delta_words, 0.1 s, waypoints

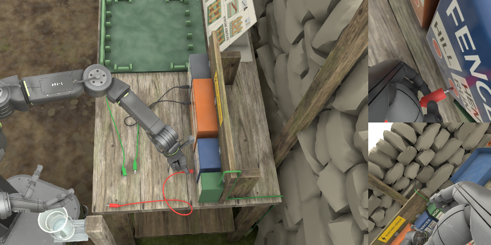R -273 984 332, 53 14 84, 80 23 -55, 81, tips 13 -10 103, 18 89 104, 3 90 105, -11 90 102, -24 88 86. L 92 1382 500, 46 53 -72, 5 -82 -57, 2, tips 15 -30 90, 15 -50 91, 5 -38 52, -9 -37 46, -19 -36 42. Base. Camera 1436, 5 89 46, 100 -6 0

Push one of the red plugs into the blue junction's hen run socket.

R away 1 tipaway 0 L right 5 up 1 away 1 ccw 1 tipleft 1 close 2t501489494i502511494m500500500r500500500l500500500 B500500499
